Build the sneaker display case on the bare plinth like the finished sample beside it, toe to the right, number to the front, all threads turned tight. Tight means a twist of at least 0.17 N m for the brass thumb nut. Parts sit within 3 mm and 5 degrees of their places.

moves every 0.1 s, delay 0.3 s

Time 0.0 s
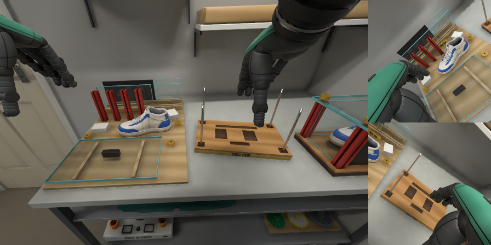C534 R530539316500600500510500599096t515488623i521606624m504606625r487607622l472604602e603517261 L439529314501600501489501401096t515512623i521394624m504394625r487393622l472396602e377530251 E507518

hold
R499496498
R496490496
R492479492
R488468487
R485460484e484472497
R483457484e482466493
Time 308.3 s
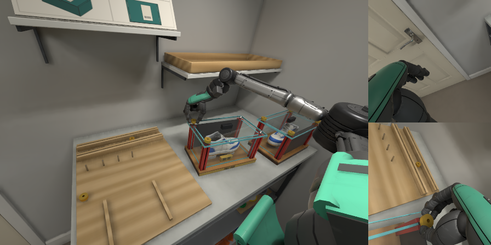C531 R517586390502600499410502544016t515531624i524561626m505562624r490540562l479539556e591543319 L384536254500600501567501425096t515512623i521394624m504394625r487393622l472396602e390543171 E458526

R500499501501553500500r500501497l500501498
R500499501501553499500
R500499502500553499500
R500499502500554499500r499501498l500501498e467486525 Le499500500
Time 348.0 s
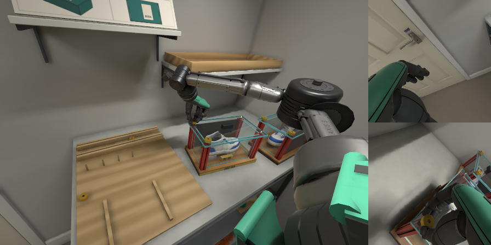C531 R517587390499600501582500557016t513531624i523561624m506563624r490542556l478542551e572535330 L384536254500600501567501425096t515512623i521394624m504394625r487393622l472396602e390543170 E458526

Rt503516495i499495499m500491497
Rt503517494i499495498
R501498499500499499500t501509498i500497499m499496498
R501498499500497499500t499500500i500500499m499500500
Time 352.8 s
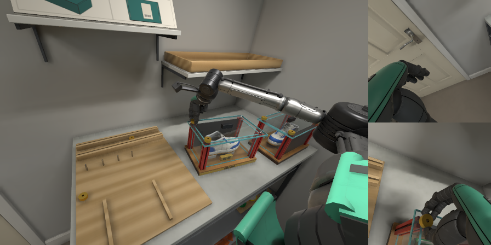C531 R518586390500600499479501598014t510532623i524562625m506560624r490541557l478541552e592543319 L384535253500600501567501425096t515512623i521394624m504394625r487393622l472396602e390543171 E458526

R498499500500500500500
hold
hold
hold
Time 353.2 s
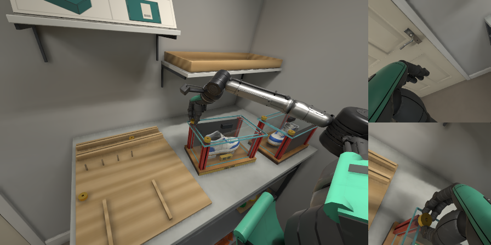C531 R518586390500600500469500595014t513532623i524563625m506559623r490542556l478542551e594544316 L384535253500600501567501425096t515512623i521394624m504394625r487393622l472396602e390543171 E458526

Rt509520493i498488496m500496498
R497499499499500499500t504508498i499495499m500498499
R496499499t500499500i500501500m500501500
Rt500499500i500501500m500501500
Rt501499500i500502500m500502500
Rt502499500i500503500m500502500
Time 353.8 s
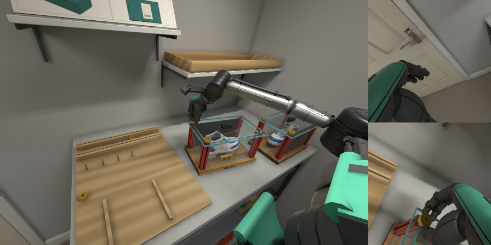C531 R518586390500600500469500595015t513532624i524563625m506560624r490542556l478542551e595544316 L384535253500600501567501425096t515512623i521394624m504394625r487393622l472396602e390543171 E458526

Rt502496500i500505500m500505500r500500501l500500501
Rt503492500i500507500m500509500r500500503l501498503
Rt503492500m501510501r500499504l501497504
R501501500t502495500m501506501r500498507l500499503
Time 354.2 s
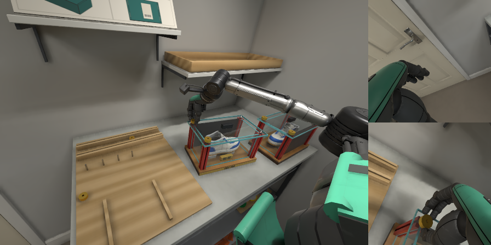C531 R517586390500600500469500595021t512528624i524565625m506563624r490542556l478542551e594544316 L384535253500600501567501425096t515512623i521394624m504394625r487393622l472396602e390543171 E458526

Rt501499500r500499504l500499502
Rr499500504l500500502
Rr500500502
R500499500r500500502l500500502
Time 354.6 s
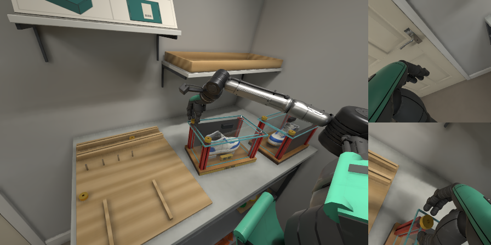C531 R517586390500600500469500595037t515520624i524572625m506573625r490541560l479539555e594544316 L384535253500600501566501425096t515512623i521394624m504394625r487393622l472396602e390543171 E458526

R500498500r500500502
R500492500r500500502l500500502
R499486499
R490484494500497500500l501500502
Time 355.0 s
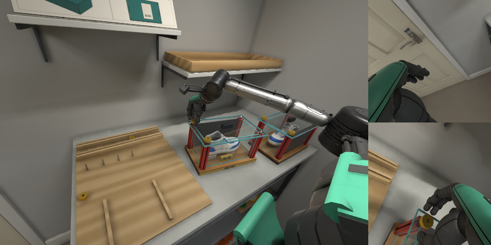C531 R517586390501600500469501595037t515521624i524572625m507573625r490541565l478539557e594544316 L384535253500600501567501425096t515512623i521394624m504394625r487393622l472396602e390543171 E458526

R478486488500494500500
R463491480500489500500
R454496474500486500500
R450502470500483500500
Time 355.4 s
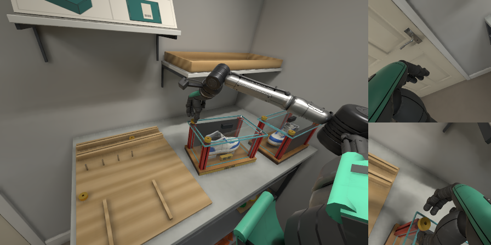C531 R515581388500600500467501594037t515521624i524572625m507573625r490541566l479539559e594543317 L384535253500600501567501425096t515512623i521394624m504394625r487393622l472396602e390543171 E458526

R451508469499482500500
R453512468499481500500
R455516467500480500500e483494512
R456519465500480501500e482494511
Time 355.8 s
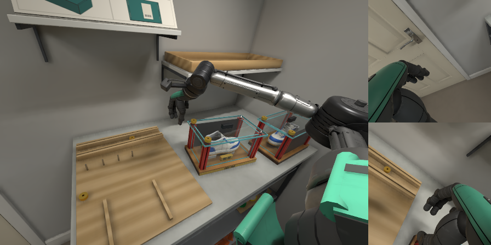C531 R497580378501600500449501586037t515521624i524572625m507573625r490541566l479539560e588541321 L384535253500600501567501425096t515512623i521394624m504394625r487393622l472396602e390543171 E458526

R458521465500480501500
R459522464499480501500
R459522464499480500500
R459522464500481500500
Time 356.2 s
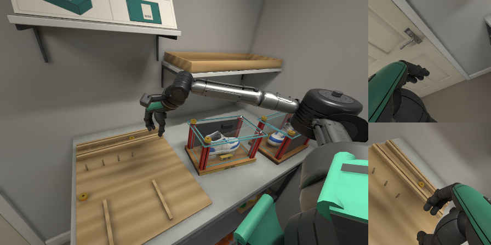C531 R479587365501600499427501569037t515521624i524572625m507573625r490541566l479539560e581539326 L384536254500600501566501425096t515512623i521394624m504394625r487393622l472396602e390543171 E458526

R459522464500481501500e467500512
R459521464500481501500e464500511
R459520464500481501500e461502510
R458520464499481500500e459502508
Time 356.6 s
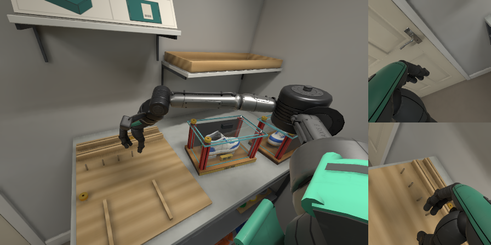C531 R463596350502600499412502547037t515521624i524572625m507573625r490541566l479539560e570539331 L384535254500600501567501425096t515512623i521394624m504394625r487393622l472396602e390543171 E458526

R458520464499481500500
R458517466500482501500
R461519467500484501500
R469514475500488501500
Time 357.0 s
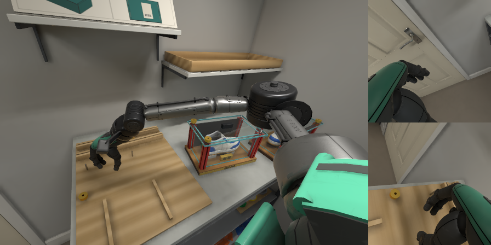C531 R446605336502600499402502522037t515521624i524572625m507573625r490541566l479539560e555540335 L384536254500600501566501425096t515512623i521394624m504394625r487393622l472396602e390543171 E458526

R479510483500492501500e477504499
R490505492500496501500
hold
hold
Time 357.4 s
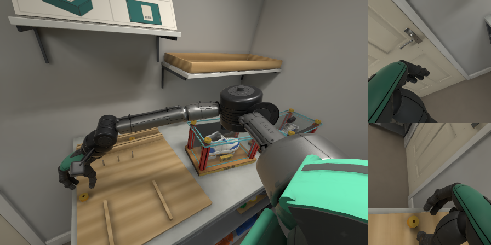C531 R432612324502600499400502501037t515521624i524572625m507573625r490541566l479539560e538543336 L384536254500600501567501425096t515512623i521394624m504394625r487393622l472396602e390543171 E458526

R501500500500500500500
hold
R501503500i500501500
R502508501
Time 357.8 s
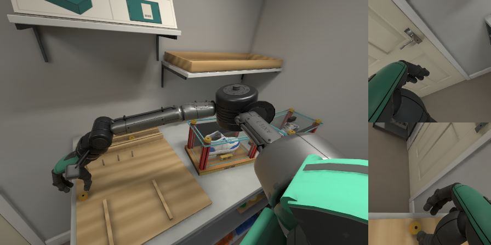C531 R430612323501600499400501499037t515521624i524572625m507573625r490541566l479539560e535543336 L384535254500600501567501425096t515512623i521394624m504394625r487393622l472396602e390543171 E458526

R504515502
R504522502501499501500
R503524501
R501519500
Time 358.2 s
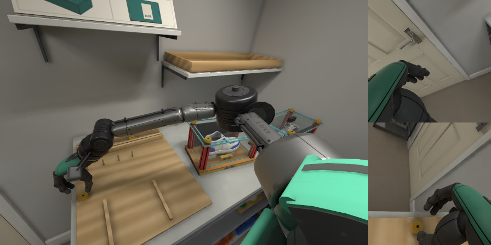C531 R431614323501600499400501499037t515521624i524573625m507573625r490541566l479539560e536543336 L384535254500600501566501425096t515512623i521394624m504394625r487393622l472396602e390543171 E458526

R500511500
hold
hold
hold
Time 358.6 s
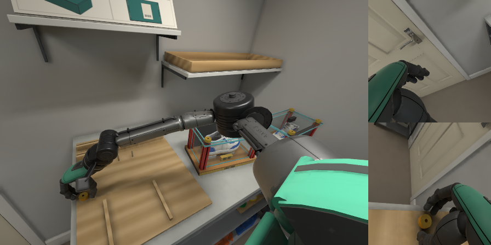C531 R432623323500600500400500498037t515521624i524573625m507573625r490541566l479539560e535547336 L384535254500600501567501425096t515512623i521394624m504394625r487393622l472396602e390543171 E458526

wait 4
R501499499t500504500i500495500m500495500
hold
Rt500504500i500495500m500495500
Rt500503500i500495500m500495500
Rt500503500i500495500m500495500
